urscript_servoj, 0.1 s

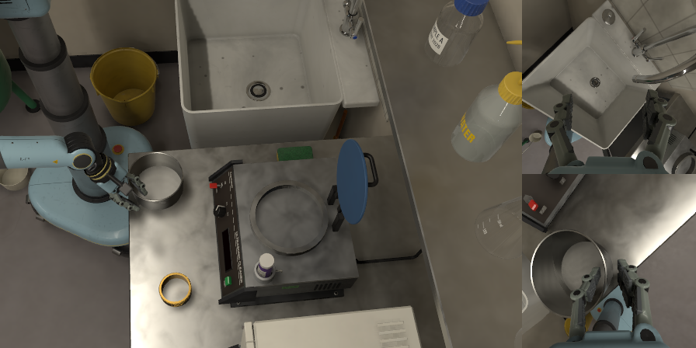R joints -41 30 110 6 -43 -112, 230 -408 42, 45 -14 -88, -66 -71 -22, 30. L joints 30 0 90 0 -95 -136, 601 241 276, 41 0 -91, 64 -71 29, 104. Torso joints 736. Camera 390 -1029 1378, 11 44 -89, 99 -11 6
servoj([-0.7142, 0.5310, 1.9149, 0.0996, -0.7510, -1.9601]) # right
rq_move(182) # right
servoj([0.5188, 0.0001, 1.5663, 0.0001, -1.6644, -2.3671]) # left
rq_move(0) # left
set_torso([0.736])

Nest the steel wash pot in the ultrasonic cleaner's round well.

servoj([-0.7093, 0.5256, 1.9062, 0.0996, -0.7465, -1.9659]) # right
